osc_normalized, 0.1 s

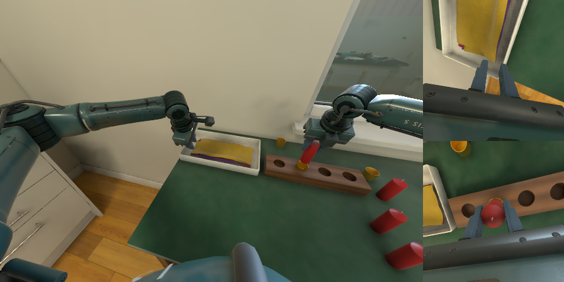R 567 -251 136, 31 -2 -95, -9 -100 -1, 34. L 546 174 109, 38 -4 -93, -92 7 -38, 21. Base. Camera 114 16 482, 77 15 -62, 19 -98 0

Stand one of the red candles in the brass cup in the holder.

[-0.006, -0.004, -0.023, 0.000, 0.000, 0.000, 0.49, 0.000, 0.000, 0.000, 0.000, 0.000, 0.000, 0.61, 0.000, 0.000, 0.000]
